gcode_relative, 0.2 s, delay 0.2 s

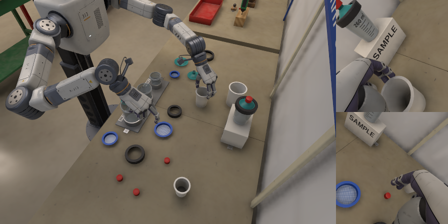R 580 -350 1093, 0 0 -100, 100 0 0, 96, tips 15 -10 124, 24 104 125, 6 104 126, -10 40 66, -21 39 60. L 740 -38 995, 0 0 -100, -87 50 0, 70, tips 15 -4 125, 24 -90 126, 6 -88 125, -10 -40 66, -21 -39 60. Base. Camera 867 -770 1731, -25 57 -78, 92 39 -1

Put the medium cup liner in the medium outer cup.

T2 G91 G1 X0.0 Y0.0 Z0.0 A0.0 B0.0 C0.0 S69.3
T2 M100 (index) 0.0 1.6 0.0
